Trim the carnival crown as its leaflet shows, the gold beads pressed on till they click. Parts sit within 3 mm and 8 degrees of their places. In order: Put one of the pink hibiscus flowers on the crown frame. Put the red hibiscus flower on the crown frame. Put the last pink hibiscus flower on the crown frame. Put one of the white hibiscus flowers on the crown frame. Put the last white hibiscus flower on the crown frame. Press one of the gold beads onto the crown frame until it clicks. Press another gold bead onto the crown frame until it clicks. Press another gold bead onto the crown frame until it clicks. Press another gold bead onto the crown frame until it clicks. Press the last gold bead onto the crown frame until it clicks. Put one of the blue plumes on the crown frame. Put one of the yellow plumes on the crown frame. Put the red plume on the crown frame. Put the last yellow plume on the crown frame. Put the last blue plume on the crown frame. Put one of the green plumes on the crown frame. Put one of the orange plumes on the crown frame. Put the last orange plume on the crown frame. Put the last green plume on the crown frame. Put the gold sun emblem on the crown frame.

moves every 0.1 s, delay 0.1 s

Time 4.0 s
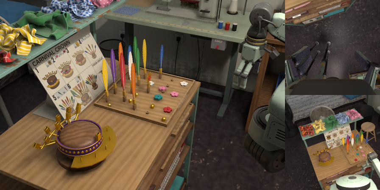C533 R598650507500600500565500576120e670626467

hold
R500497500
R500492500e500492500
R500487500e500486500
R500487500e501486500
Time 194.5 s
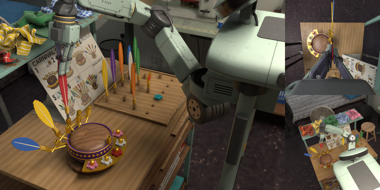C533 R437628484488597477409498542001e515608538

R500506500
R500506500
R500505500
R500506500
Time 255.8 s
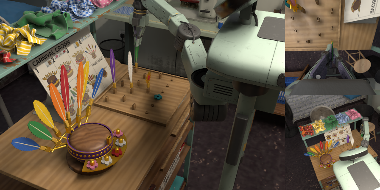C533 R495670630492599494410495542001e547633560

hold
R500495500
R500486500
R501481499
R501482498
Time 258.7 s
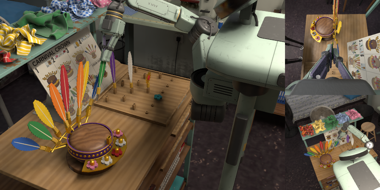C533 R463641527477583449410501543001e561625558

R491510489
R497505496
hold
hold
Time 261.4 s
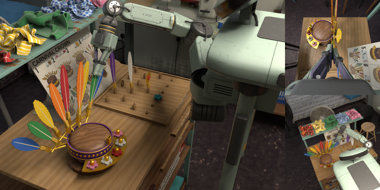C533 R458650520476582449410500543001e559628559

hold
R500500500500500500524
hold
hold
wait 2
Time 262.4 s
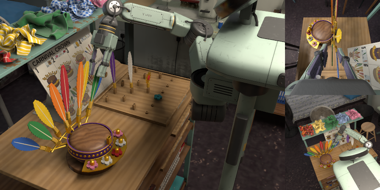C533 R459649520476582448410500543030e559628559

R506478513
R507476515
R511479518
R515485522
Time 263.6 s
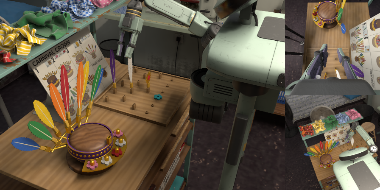C533 R486649556477585452410500543030e579633558

R532527536503500498500e522502494
R532527536503500499500e522496492
R531529535503500499500e520501493
R530532534e516507496
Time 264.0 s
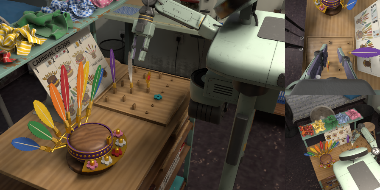C533 R500660571479587456410500543030e588633555

R528535530502500499500
R524537527502500499500
R516536519
R508536511
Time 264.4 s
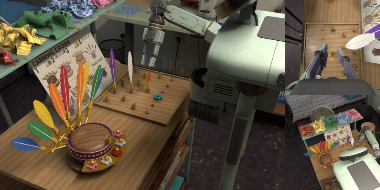C533 R510675582479588457410500543030e593640555

R502529504
R500523501
R500514500
R500505500
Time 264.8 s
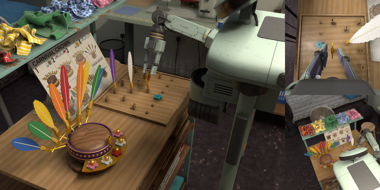C533 R510685583480588457410500543030e594645555

hold
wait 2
R500500500500500500470
hold
hold
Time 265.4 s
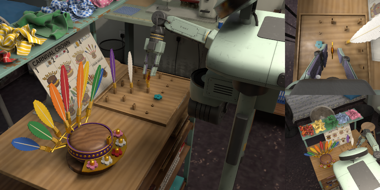C533 R510685583480588457410500543027e594645555

hold
hold
hold
hold
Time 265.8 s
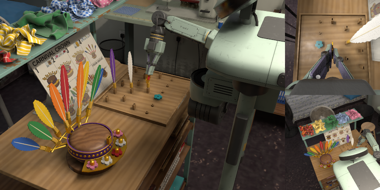C533 R510685583480588457410500543003e594645555

hold
hold
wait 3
R500497500
R500487500
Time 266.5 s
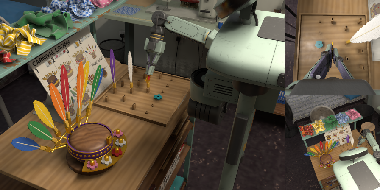C533 R510685583480588457410500543002e594645555

R499479499
R499478498
R498479495
R496477488
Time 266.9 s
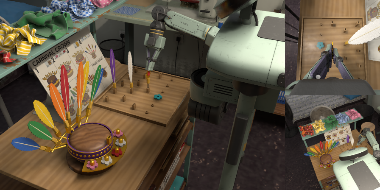C533 R510678583480588458410500543002e593640555

R493473477
R489473463
R486474454
R484478449
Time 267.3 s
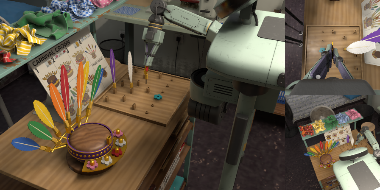C533 R506667571480588458410500543002e595634552

R484480447
R484483447499500500500
R483485447e498489497
R482487446e495488498
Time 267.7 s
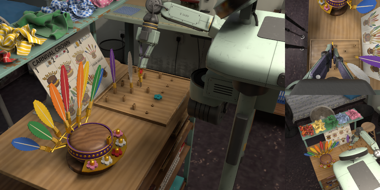C533 R500659550480589458410500543002e596627550

R482488445e493486498
R483488445e491486499
R483487445e486490502
R482485445e480496507
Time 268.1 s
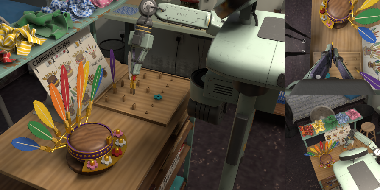C533 R493654527480589458410500543002e592622550

R482485445e476493507
R482486445e470497510
R482487444e467493508
R482490444e467486503
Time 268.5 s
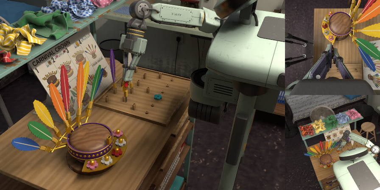C533 R486648504480589458410500543002e580619553

R483494445e462489503
R483499444e458490502
R483505447e461485497
R484511451e465482493
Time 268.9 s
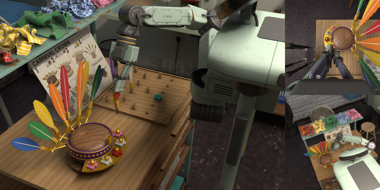C533 R479647481480589458410500543002e564612552

R487516460e467494498
R491519474e473506503
R496516489e486509504
R498509497e495505502
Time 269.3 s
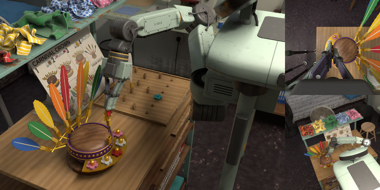C533 R474653467480588458410500543002e553612552

R499503499500501500500e499501500
hold
hold
hold
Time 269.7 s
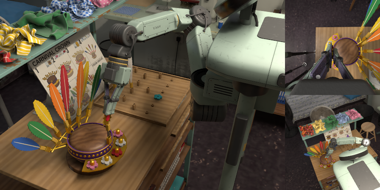C533 R474655466480588458410500543002e553612552

hold
R500501501
R501503501
R501504501
R500505501
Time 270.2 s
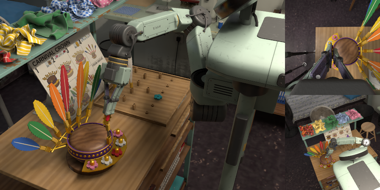C533 R474656467480588458410500543002e554612553

R500506501
R500506500
R500505500
R500505500
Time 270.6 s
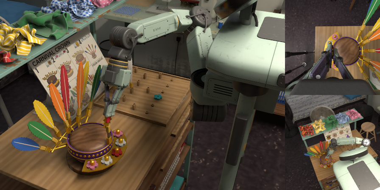C533 R474658467480588458410500543002e554613553

R500506500
R500506500
R500505500
R500505500
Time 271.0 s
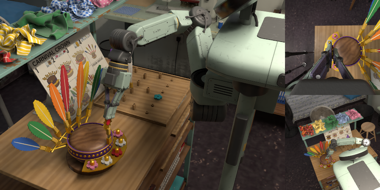C533 R474660467480588458410500543002e554613553

R500506500
R500506500
R500505500
hold
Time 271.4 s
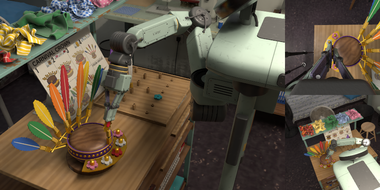C533 R474663467480588458410500543002e554614553

hold
R500500499500500500524
hold
hold
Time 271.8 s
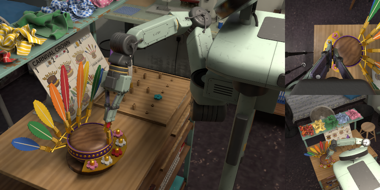C533 R474663467480588458410500543007e554614553

hold
hold
hold
R500500501
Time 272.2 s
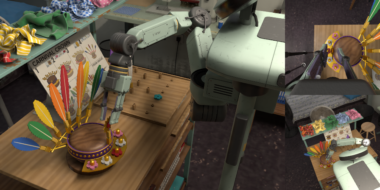C533 R474663467480588458410500543030e554614553

R502496505
R505490510
R509480513
R514472515e517505502
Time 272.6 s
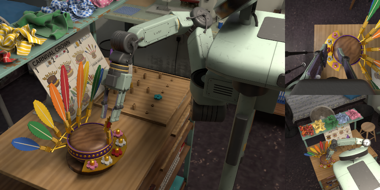C533 R476660469480588458410500543030e558615554

R518464513e518503501
R521460509e517500499
R521463504
R519467500
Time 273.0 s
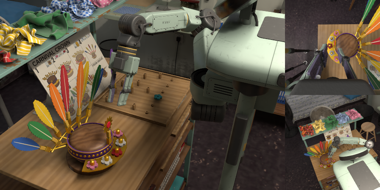C533 R483645474479588458410500544030e565615554

R514475499
R509483498
R505491499
hold
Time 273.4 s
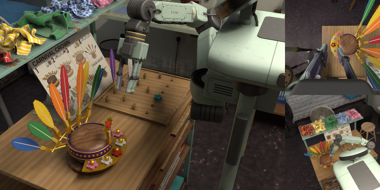C533 R488636474479588458410500544030e568613552

hold
hold
hold
hold
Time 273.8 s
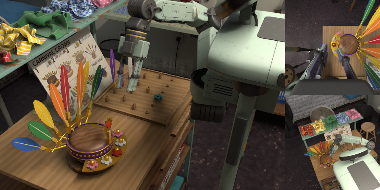C533 R489636474480588458410500543030e567613552

hold
hold
hold
hold
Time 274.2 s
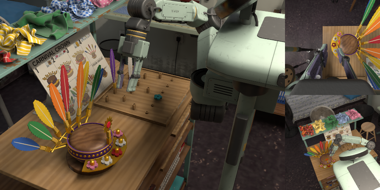C533 R489636474480588458410500543030e567613552

hold
hold
hold
hold
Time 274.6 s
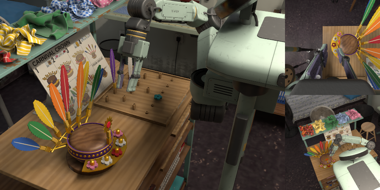C533 R489636474480588458410500543030e567613552

done
